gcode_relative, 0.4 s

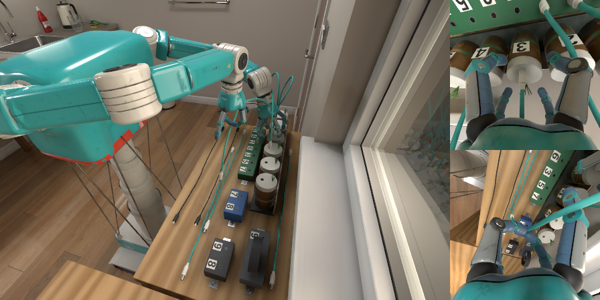R 463 40 256, -2 4 -100, 94 -35 -3, 0, tips 0 -6 112, 75 0 122, 0 8 112, -76 0 122. L 587 201 139, 34 -8 -94, -53 81 -26, 81, tips 0 51 122, 44 0 123, 0 -43 123, -43 0 123. Base. Camera 628 -539 672, -24 72 -66, 96 29 -4

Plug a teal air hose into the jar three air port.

T2 G91 G1 X-3.8 Y0.8 Z2.7 A0.0 B0.0 C0.0 S76.4
T2 M100 (thumb) 0.0 -5.4 1.0
